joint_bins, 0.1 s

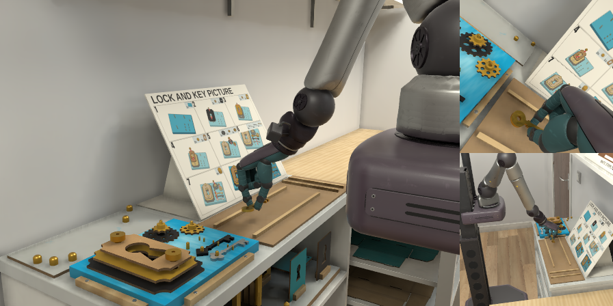R joints 59 50 27 124 -19 -19 -27, 432 -165 50, 0 0 -100, 100 0 0, 0, tips 15 40 124, 16 55 125, 6 46 63, -11 42 56, -22 42 51. Torso joints 792. Base. Camera 7 582 346, 53 -82 -22, -84 -55 0

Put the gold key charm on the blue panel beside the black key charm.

108 126 125 132 146 120 128 0 128 128 128 128 128 128 128 128 128 128 128 128 128 128 128 128 128 128 128
